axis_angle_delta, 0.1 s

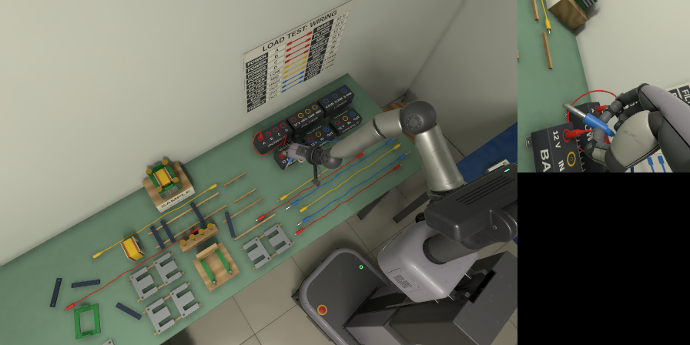R 559 -51 135, 29 -12 -95, 89 40 22, 2, tips 15 28 90, 16 47 91, 6 37 54, -8 36 48. Base. Camera 232 446 1329, 28 -28 -92, -69 -72 1

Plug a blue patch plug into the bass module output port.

position: 0.9 -1.9 1.5; rotation: -0.85 -0.37 0.37 13.3; gripper: 0.0; thumb: 0.0 0.4 -0.2; index: 0.1 -0.4 -0.2; middle: 0.0 0.0 0.0; ring: 0.0 -0.1 0.1
base: 0.0 0.0 0.0
